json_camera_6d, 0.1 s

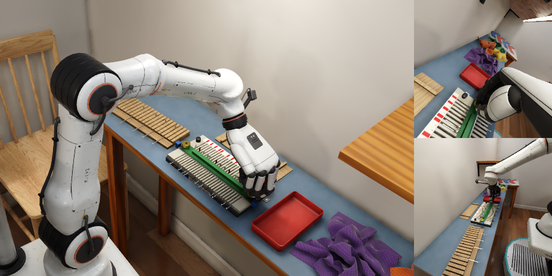R 126 135 1253, -10 78 62, 72 48 -49, 6, tips 21 51 177, 33 81 178, 8 77 176, -14 57 94, -30 55 85. Base. Camera 936, 8 -78 -62
{"arm": {"position": [0.126, 0.135, 1.253], "rotation": [0.683, -0.400, 0.611, 0.724, 0.481, -0.494], "gripper": 0.006, "thumb": [0.021, 0.051, 0.177], "index": [0.033, 0.081, 0.178], "middle": [0.008, 0.077, 0.176], "ring": [-0.014, 0.057, 0.094], "little": [-0.030, 0.055, 0.085]}, "base": [0.000, 0.000, 0.000]}

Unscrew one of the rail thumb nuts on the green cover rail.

{"arm": {"position": [0.125, 0.140, 1.255], "rotation": [0.330, -0.563, 0.757, 0.940, 0.269, -0.210], "gripper": 0.013, "thumb": [0.021, 0.051, 0.177], "index": [0.033, 0.081, 0.177], "middle": [0.010, 0.092, 0.183], "ring": [-0.014, 0.057, 0.094], "little": [-0.030, 0.056, 0.085]}, "base": [0.000, 0.000, 0.000]}
